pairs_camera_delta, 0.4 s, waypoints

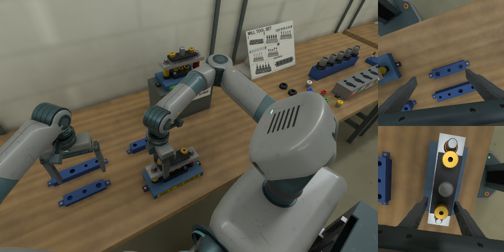R -107 158 886, -4 69 73, 52 64 -57, 68. L -362 159 773, -5 69 72, -94 22 -27, 128. Base. Camera 862, 5 -69 -72

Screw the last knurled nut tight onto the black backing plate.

R: position x=+1 y=-7 z=-7 rotation rx=+0.0 ry=-0.4 rz=-0.5 | L: position x=+0 y=+0 z=+0 grip=+1 | base forward=+0 left=+0 turn_left=+0.0
